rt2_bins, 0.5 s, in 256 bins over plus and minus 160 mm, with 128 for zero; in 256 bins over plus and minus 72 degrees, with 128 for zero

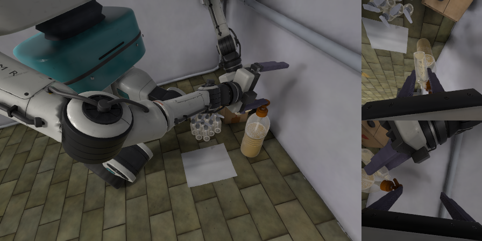R 475 291 435, 51 81 -29, 15 25 96, 127. L 410 294 292, 49 -27 -83, 45 89 -3, 37. Camera 500 -226 833, -43 49 -76, 84 52 -15

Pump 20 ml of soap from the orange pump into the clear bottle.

0 128 128 127 128 128 128 0 128 128 128 128 128 128 189
